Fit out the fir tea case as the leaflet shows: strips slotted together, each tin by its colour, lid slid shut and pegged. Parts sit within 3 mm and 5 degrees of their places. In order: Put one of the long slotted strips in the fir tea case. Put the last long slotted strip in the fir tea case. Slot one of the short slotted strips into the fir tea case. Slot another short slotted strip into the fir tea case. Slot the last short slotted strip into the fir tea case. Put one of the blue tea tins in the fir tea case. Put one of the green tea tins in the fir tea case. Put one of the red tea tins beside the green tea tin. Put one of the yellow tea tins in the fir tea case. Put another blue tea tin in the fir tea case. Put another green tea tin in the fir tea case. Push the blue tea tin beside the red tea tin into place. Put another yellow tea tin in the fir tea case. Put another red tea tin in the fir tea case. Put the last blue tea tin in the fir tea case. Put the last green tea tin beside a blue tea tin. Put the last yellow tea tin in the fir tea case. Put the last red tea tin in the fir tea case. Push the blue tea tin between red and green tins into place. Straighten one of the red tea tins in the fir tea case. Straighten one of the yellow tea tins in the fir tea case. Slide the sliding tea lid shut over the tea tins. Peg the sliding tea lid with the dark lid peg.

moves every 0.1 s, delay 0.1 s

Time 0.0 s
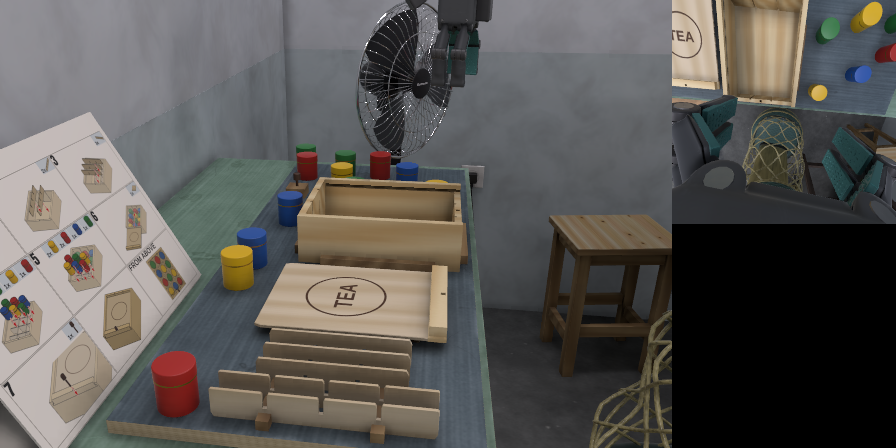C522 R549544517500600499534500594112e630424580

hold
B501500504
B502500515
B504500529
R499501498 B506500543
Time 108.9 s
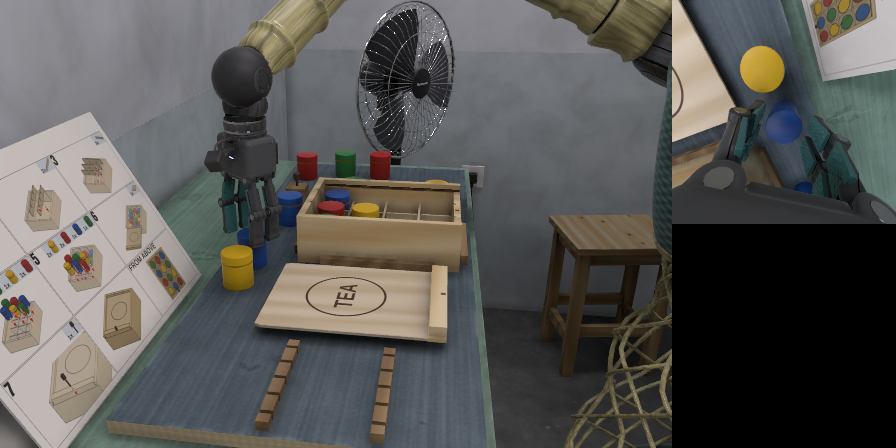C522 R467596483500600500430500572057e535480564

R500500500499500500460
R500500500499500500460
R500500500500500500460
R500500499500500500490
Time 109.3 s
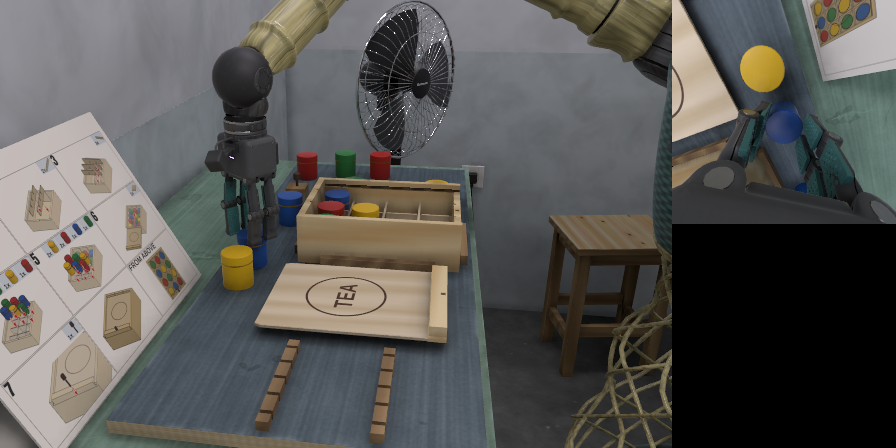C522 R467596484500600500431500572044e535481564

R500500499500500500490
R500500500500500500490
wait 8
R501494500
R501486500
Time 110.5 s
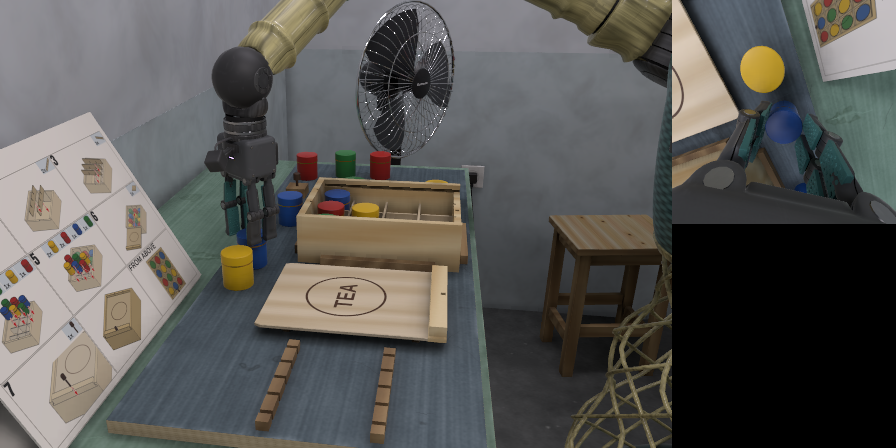C522 R467596483500600500430500572043e535481564

R501473500
R501463500e509484505
R505456501500498500500e512481508
R512457502501495500500e514479511
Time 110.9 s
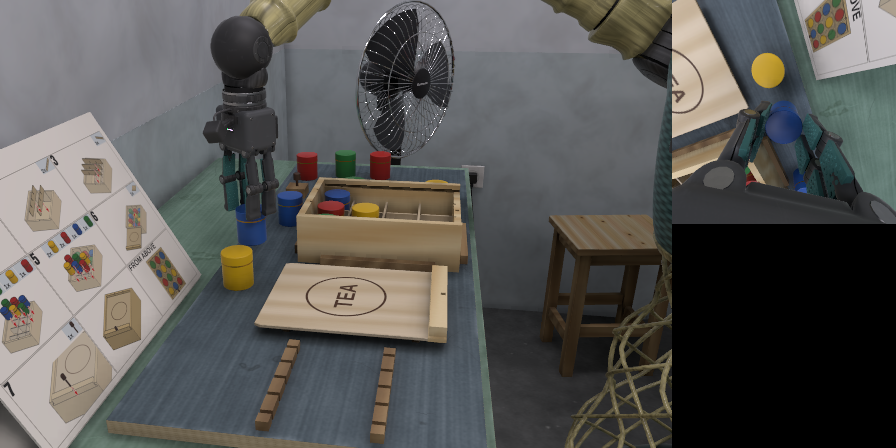C522 R467583484500600499430500572043e538475566

R525465504501490500500e516480517
R537477506500484499500e517483523
R543489507500482499500e516487526
R544496508501481499500e514491525
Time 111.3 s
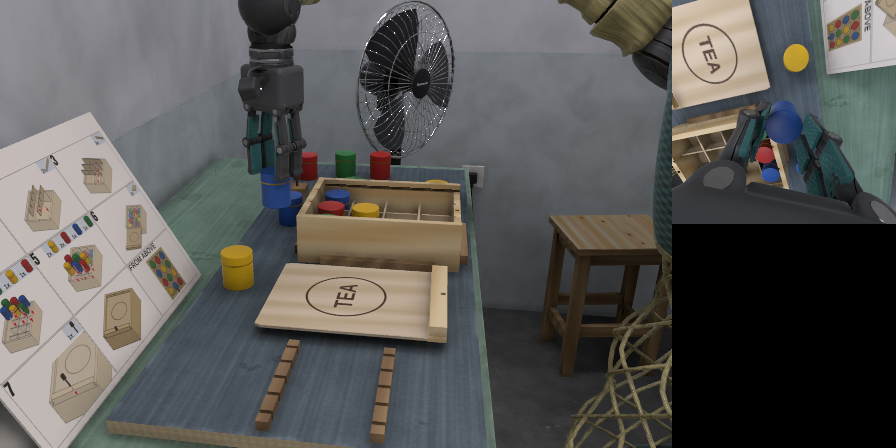C522 R479570486500600500418500558043e545467573

R545500507501481499500e513494524
R544501507500481499500e512495523
R543502507500482499500e511497522
R540504507500483499500e509499519
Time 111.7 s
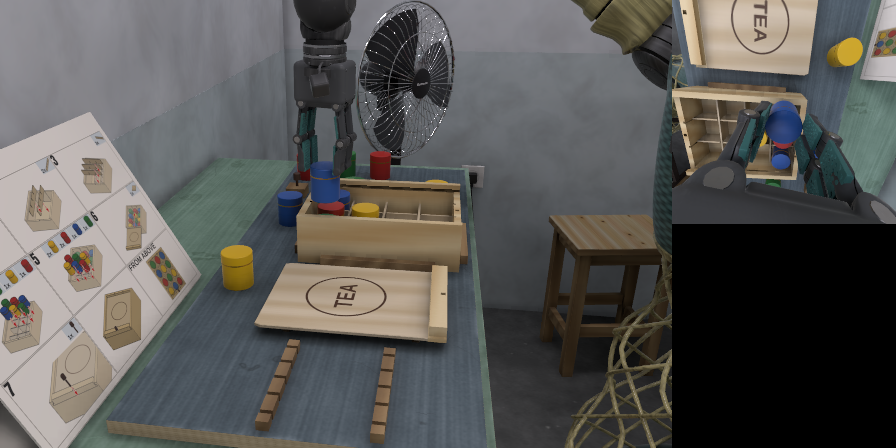C522 R498569489500600500406500533043e551463584

R531507505501487499500e506501513
R521507503501491499500
R511507501500495499500
R504505500
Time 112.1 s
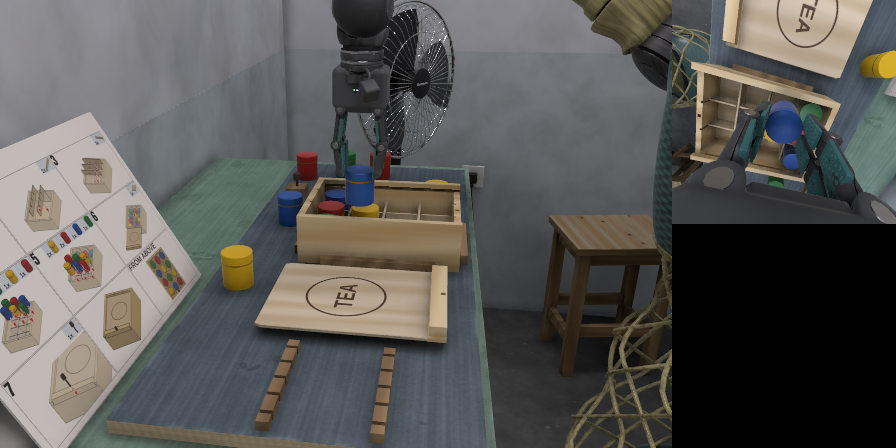C522 R510572491500600501401500516043e554463590

R501503500
hold
hold
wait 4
R501505499
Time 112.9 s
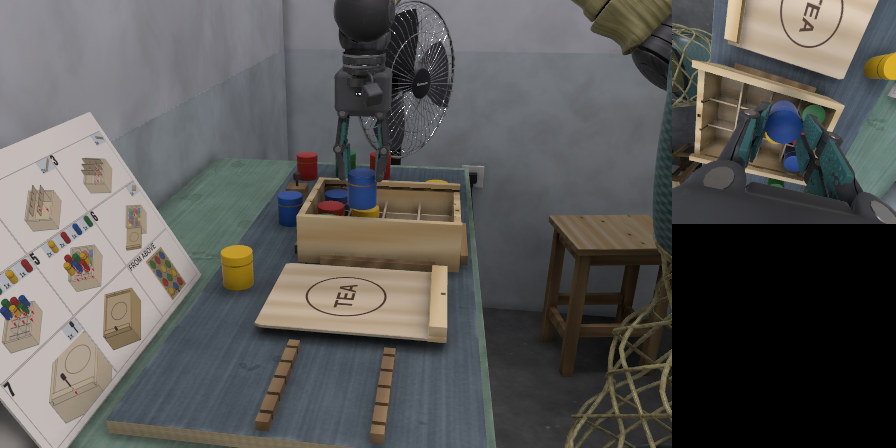C522 R511573491500600500401500515043e554463591

R501512499499499500500
R500521499
R499528500e490511496
R500530499e489512495
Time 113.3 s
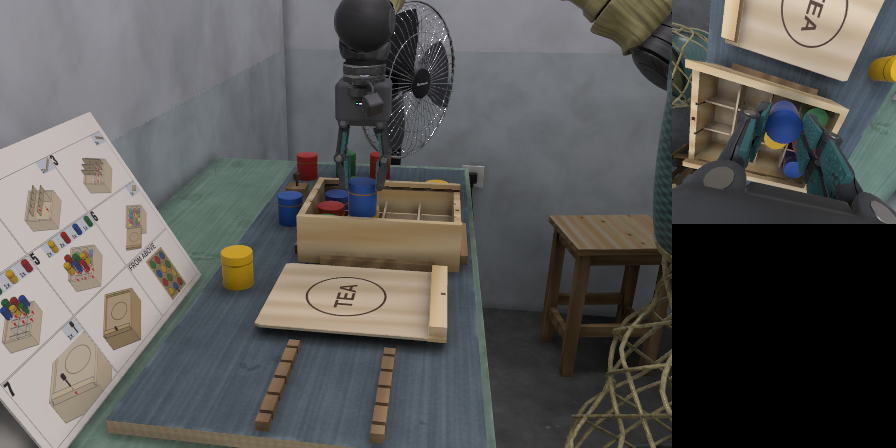C522 R511578491501600499401501514043e552465590

R500529499e490511495
R500522500e492509495
R500515500e495507497
R501509500e497504498
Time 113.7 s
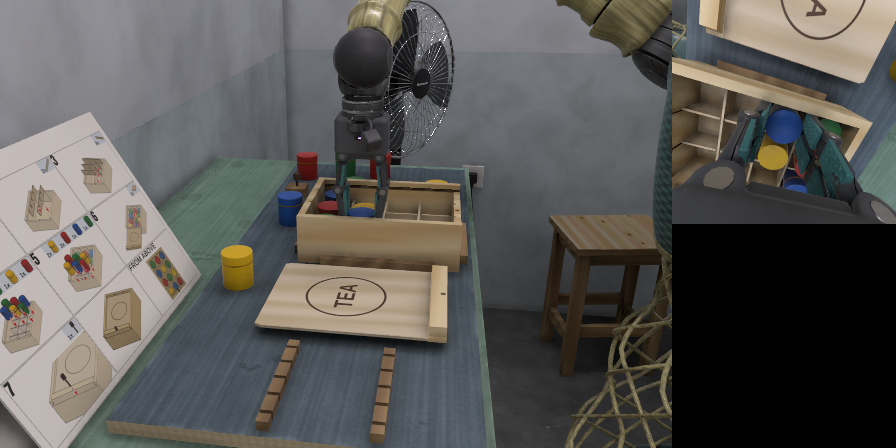C522 R511591491501600499401501514043e548470587

R501506500e498502499
Re499501499
hold
hold
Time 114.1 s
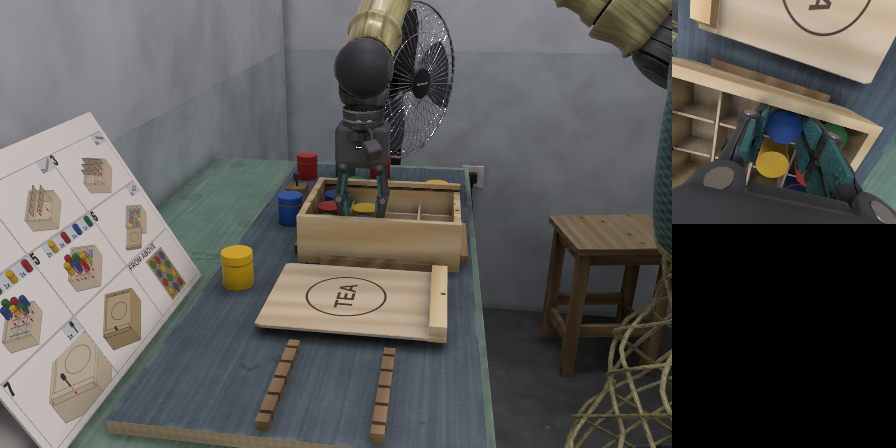C522 R511593491500600499401501514043e547471587

hold
R500501499500500500510
R500501499500500500506
hold
hold
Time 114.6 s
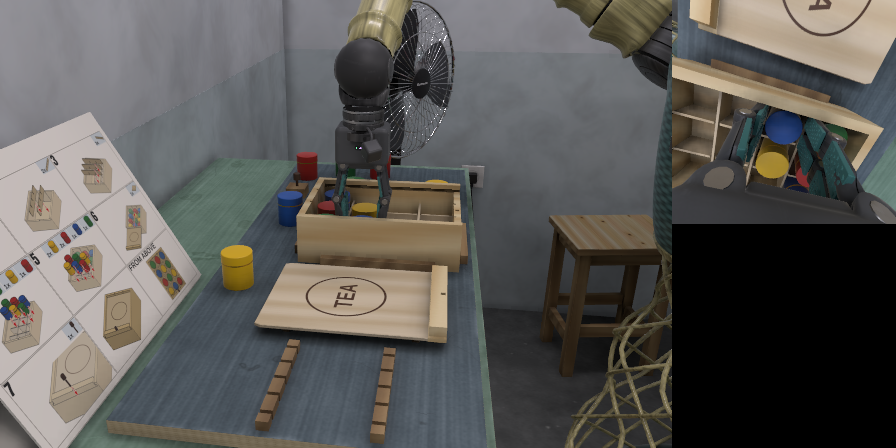C522 R511594491501600499401501514054e547471586

hold
hold
R500494500
R500486500
R501477501
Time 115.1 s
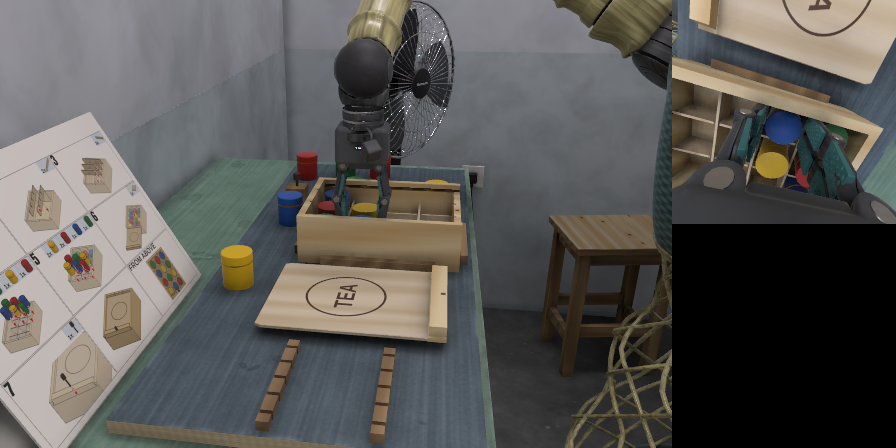C522 R511593491501600499401501514050e547471587

R500472505500500500508e511490511
R499475520e515495524
R498482538e520499537
R498491549e522504543
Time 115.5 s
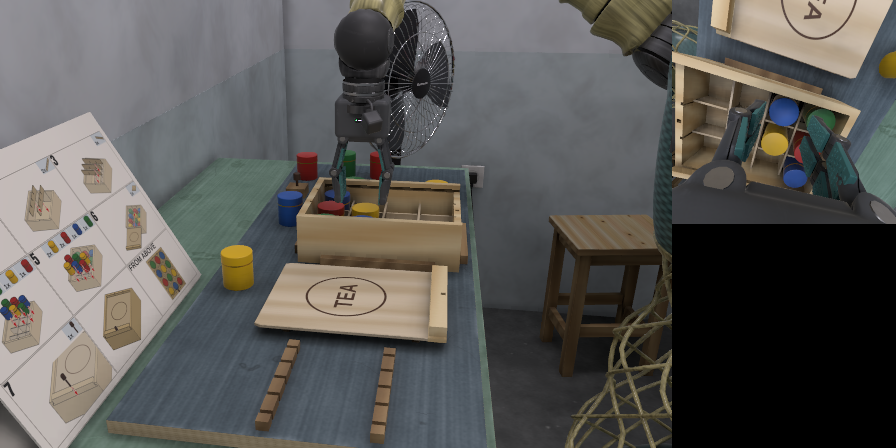C522 R510582495500600499401500514058e552467593

R497496553e523508544
R497500553501500500500e524510543
R497500553e525512542
R498500554e526513540
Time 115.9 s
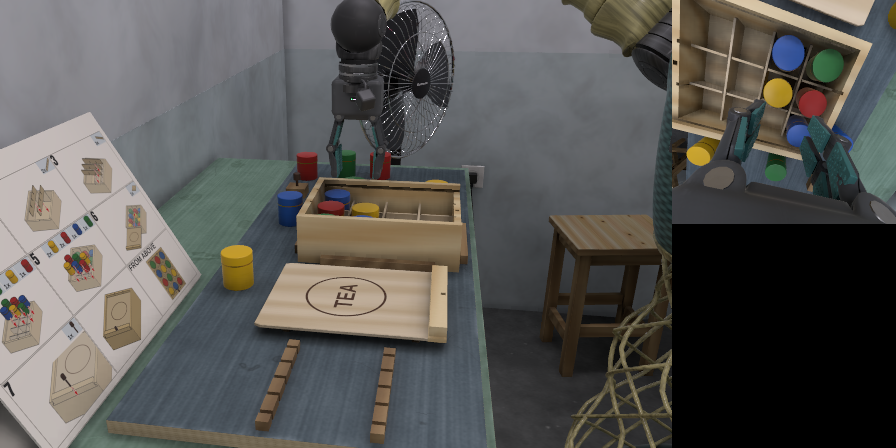C522 R509580517500600499401500514058e562470612

R497500554e527514539
R497500554e528516537
R497500554e529517536
R498500554e529519534
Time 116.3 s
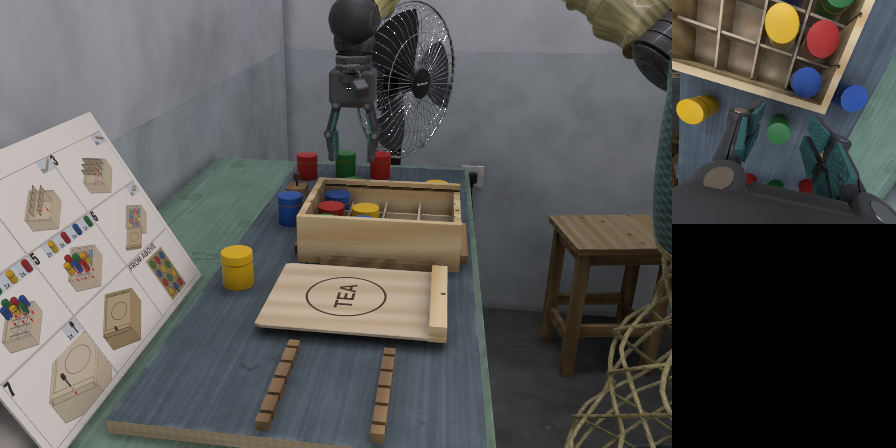C522 R507580540500600499401500514058e574477630

R498500553e529520532
R497500553e529522530
R497500554e528522527
R497500554e528523526
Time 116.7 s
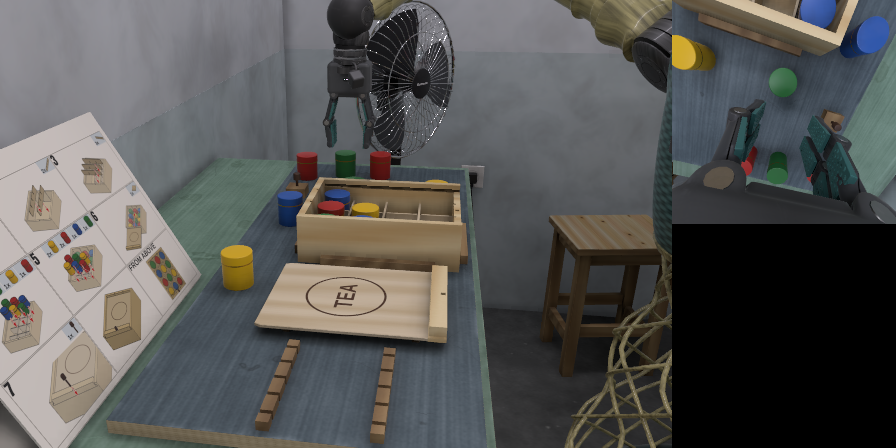C522 R506580564500600498401500514058e588487645

R497500553e527525524
R497504551e524525520
R498508546e520524516
R498511533e512517510
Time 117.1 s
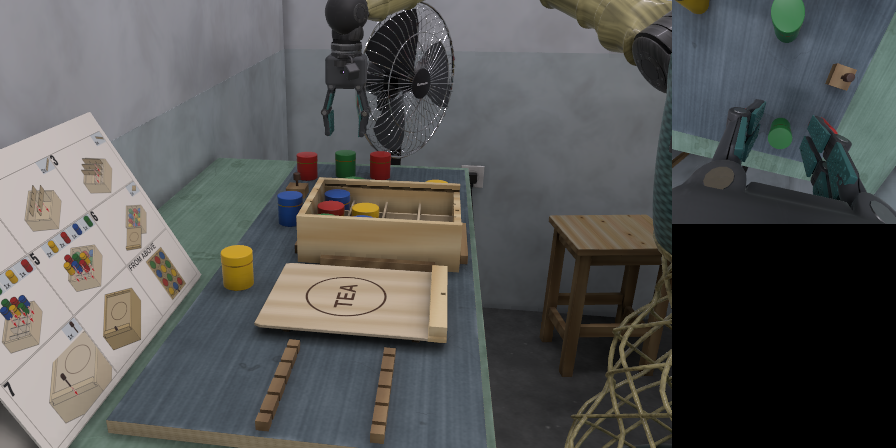C522 R505581586500600498401500514057e600498656

R499512519e505511505
R499509508e501505502
R500506502e499502500
R500502499e498500499
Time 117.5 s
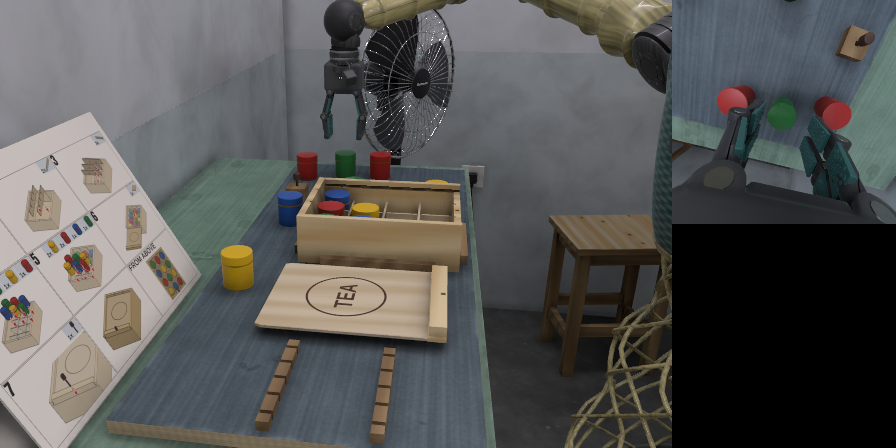C522 R504586597500600499401500514058e603504660

R500500499501501500500e498500499
hold
hold
R501500499
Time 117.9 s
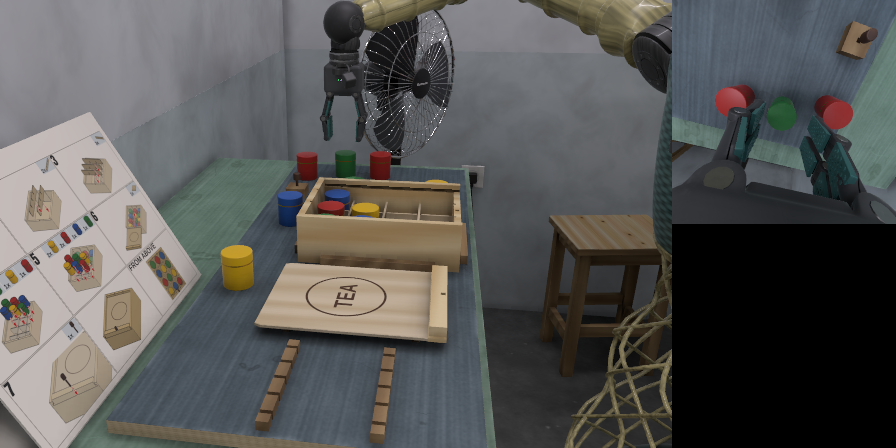C522 R504586597500600500401500515057e603504659

hold
hold
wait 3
R500499498
hold
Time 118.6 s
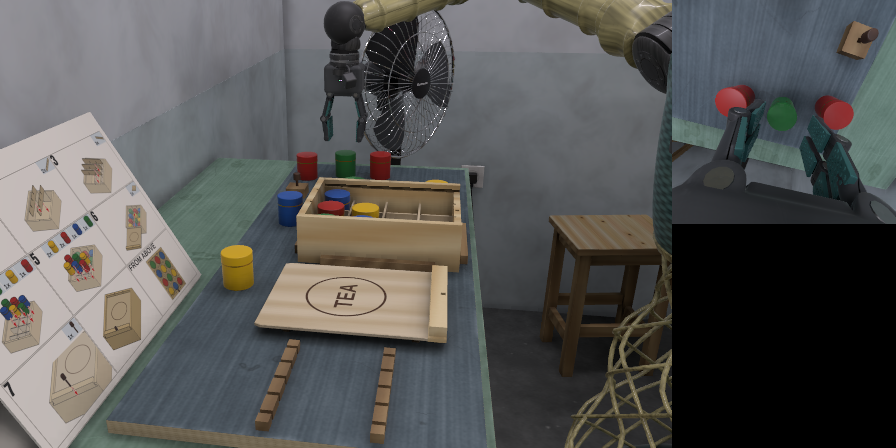C522 R504587597500600500401500515058e603504660

R501499499
hold
hold
R501506500
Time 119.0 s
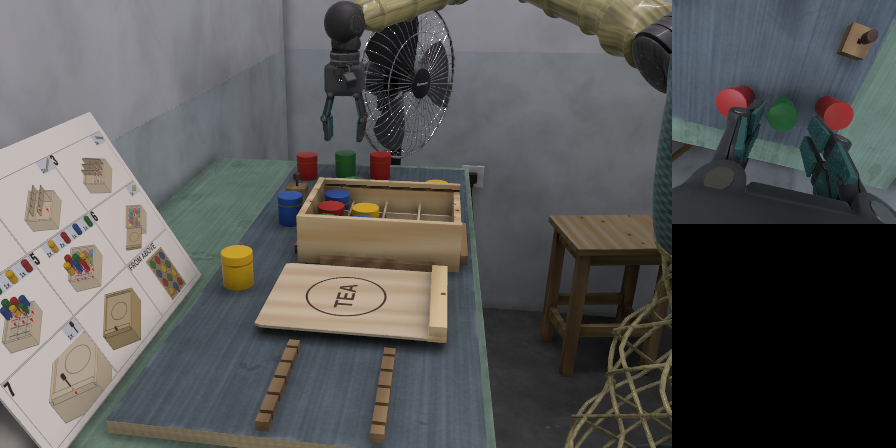C522 R504586596500600500401500515058e603504660

R501513500
R501518501
R501518501
R501513500
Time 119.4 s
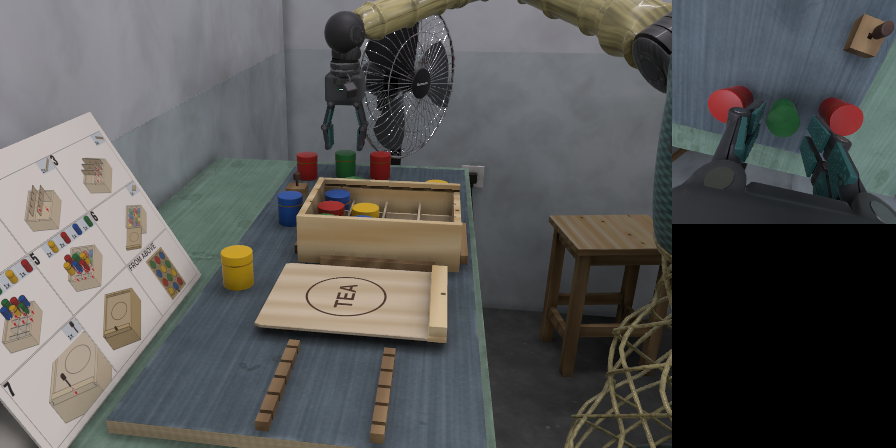C522 R504593597501600500401501515058e602505659

R501507499
R501503499
hold
hold
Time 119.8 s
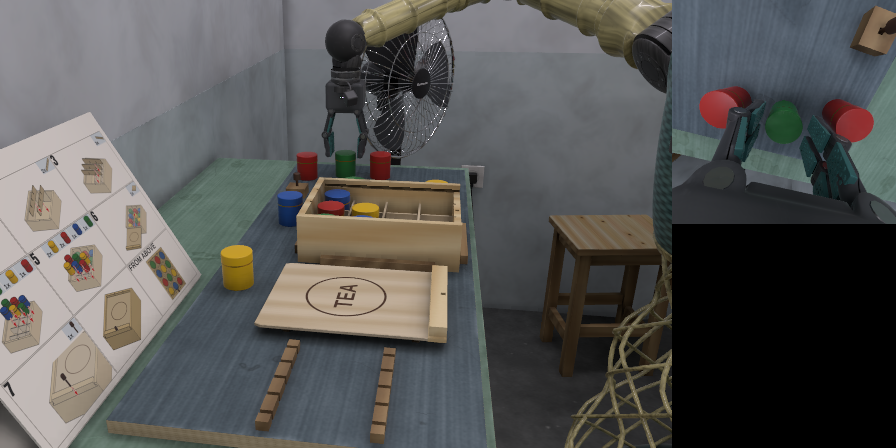C522 R505596597500600500401500515058e602505659

R500499499500500500460
R500499499500500500460
R500499499500500500460
R500499500500500500490
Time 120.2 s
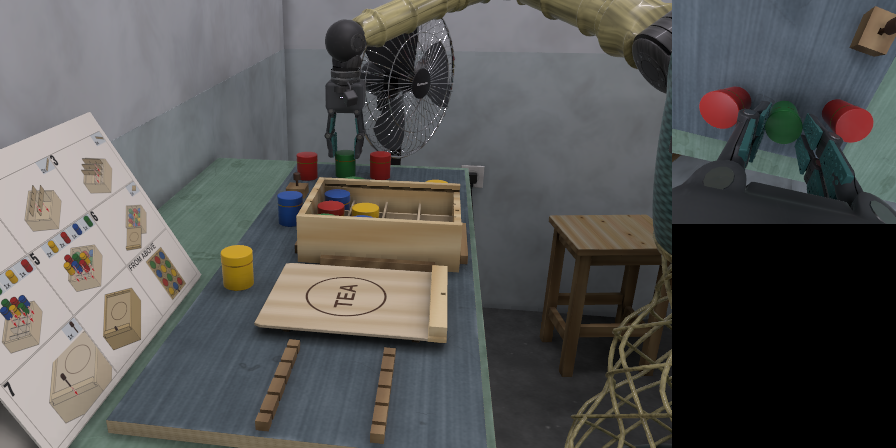C522 R505596597500600500401500515044e602505659

R500499500500500500490
R500499499500500500490
hold
hold
hold
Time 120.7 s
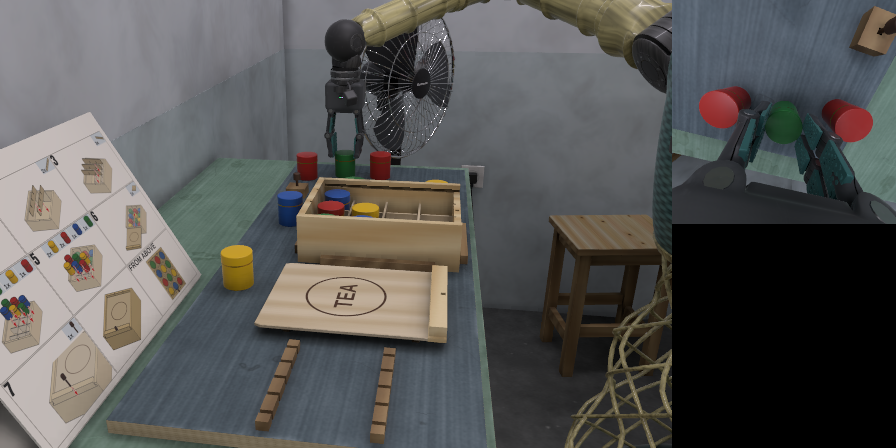C522 R504596597500600500401500515044e602505659

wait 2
R501493499
R501485499
R501473500e506499502
R501463499e507497502
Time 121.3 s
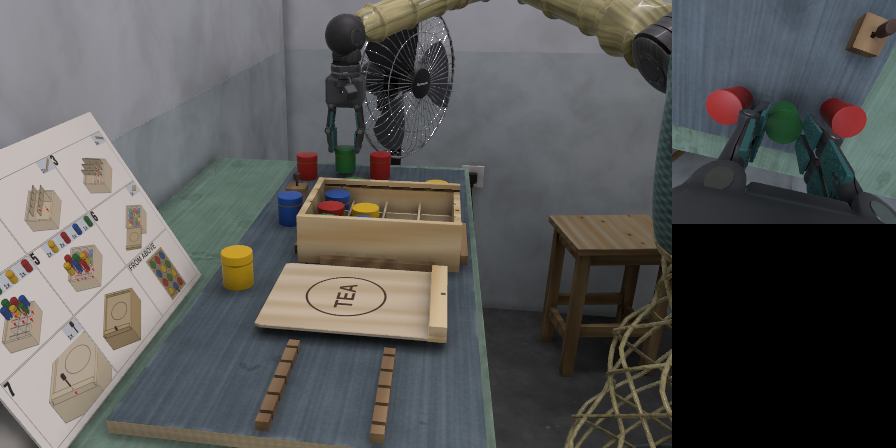C522 R505591597500600500401500515044e603505660

R501457495e504490499
R502457487e500484496
R504466471
R506477456
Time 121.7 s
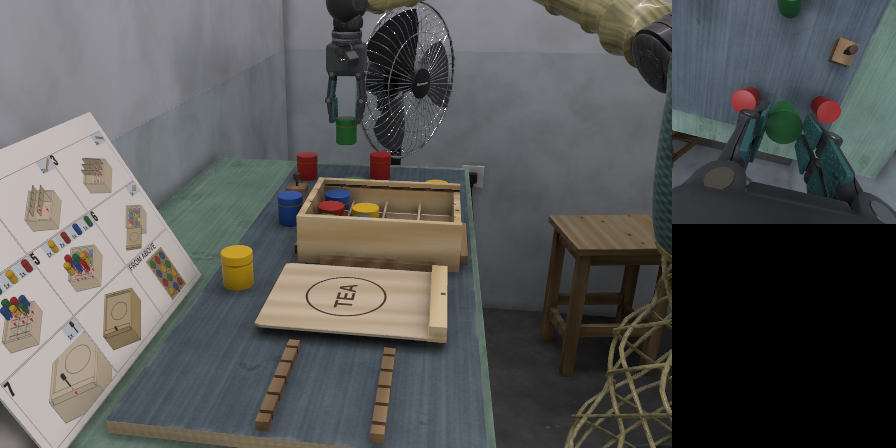C522 R505574593500600500401500515044e605502660

R506488447
R506495444e477473479
R507499444e475476477
R507501445e475476475
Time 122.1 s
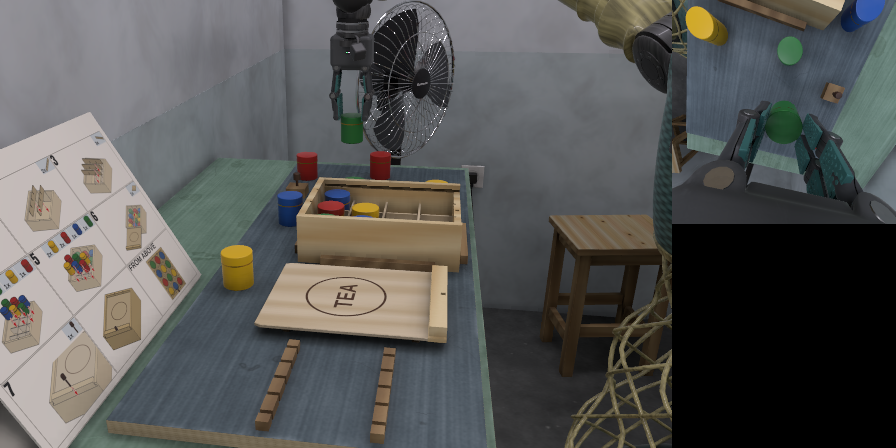C522 R508569571500600501401500515043e596488651

R507500444e474476473
R507499443e473477470
R508500444e473477468
R507501445e473479466
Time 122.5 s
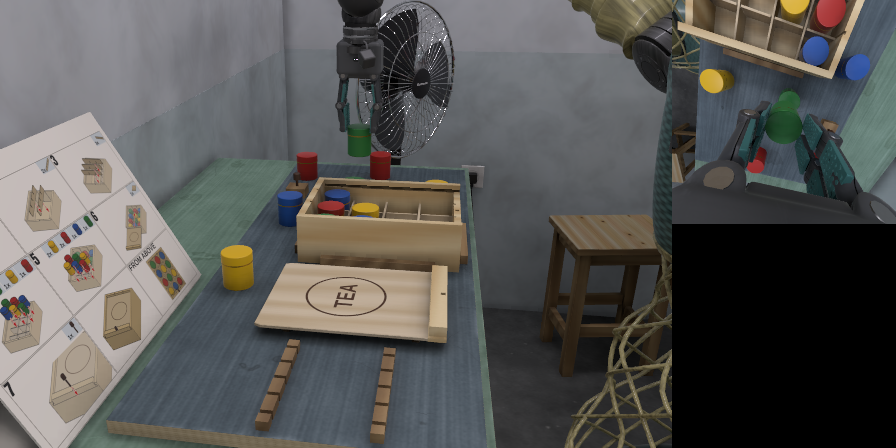C522 R511569547501600501401500515043e585477638

R506502446e474482466
R506504450
R505505462
R504507475
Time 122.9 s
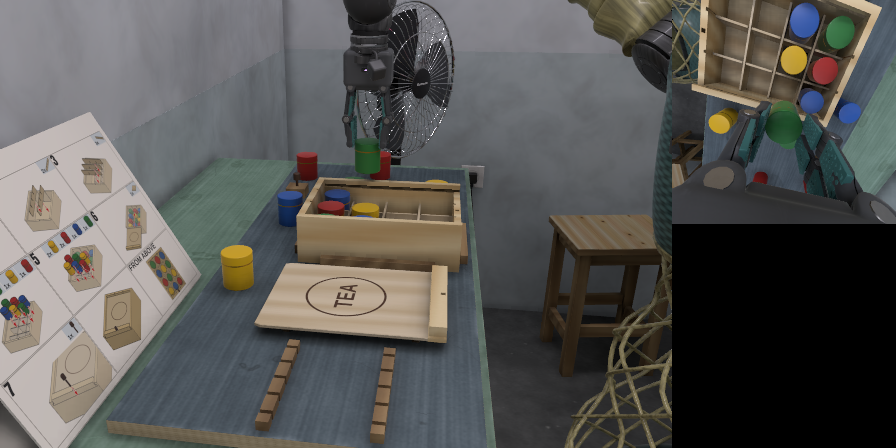C522 R514570525501600501401501515043e573468622

R502507487
R500506495
hold
hold
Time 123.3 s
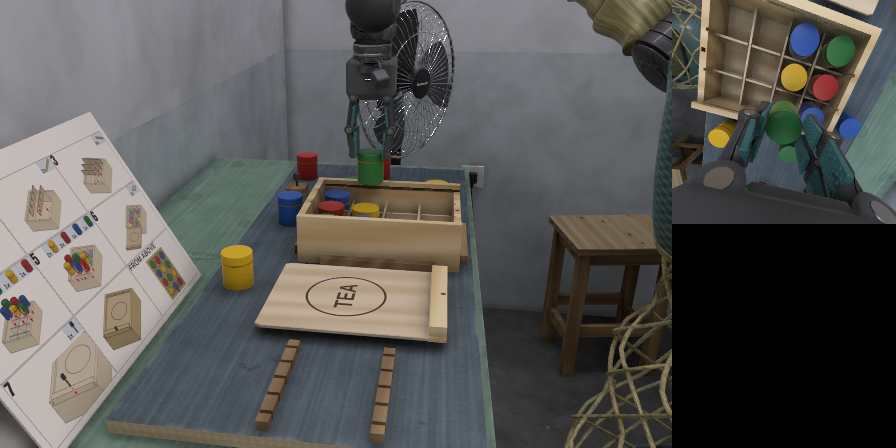C522 R515573520501600500401501515044e569467616

hold
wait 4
R501505499500499501500
R501512499e495506500
R500521499e491509499
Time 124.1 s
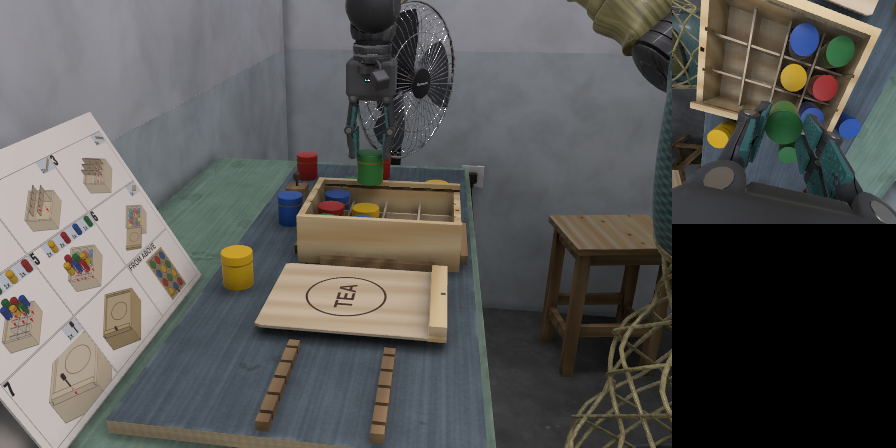C522 R515574520500600500401500514044e569467616

R500528499e489510496
R500531499e488510495
R500528500e489510496
R501521499
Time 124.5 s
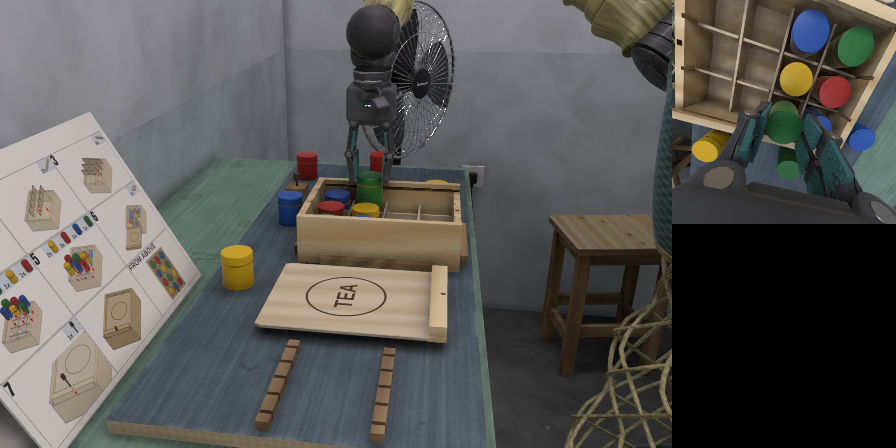C522 R515585520500600500401500514043e564471615

R501515500
R500509500
R500506500
hold
